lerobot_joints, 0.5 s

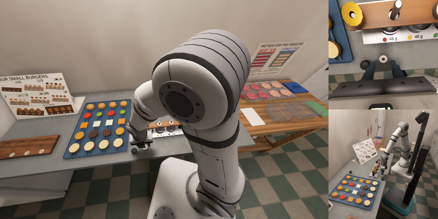R joints -69 19 134 0 26 46, 194 341 57, 0 1 -100, 38 -93 -1, 46. Torso joints 540. Base. Head 15 52. Camera -4 168 685, 60 16 -78, 25 -97 0
{"j1.pos": -68.5, "j2.pos": 19.1, "j3.pos": 134.5, "j4.pos": 0.1, "j5.pos": 26.0, "j6.pos": 46.3, "grip.pos": 42, "t1.pos": 539.5, "forward.pos": 0.0, "left.pos": 0.0, "turn_left.pos": 0.0, "pan.pos": 14.5, "tilt.pos": 51.5}

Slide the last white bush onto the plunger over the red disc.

{"j1.pos": -68.4, "j2.pos": 24.3, "j3.pos": 134.9, "j4.pos": 0.1, "j5.pos": 20.4, "j6.pos": 46.1, "grip.pos": 42, "t1.pos": 539.5, "forward.pos": 0.1, "left.pos": 0.0, "turn_left.pos": 0.0, "pan.pos": 14.5, "tilt.pos": 51.5}
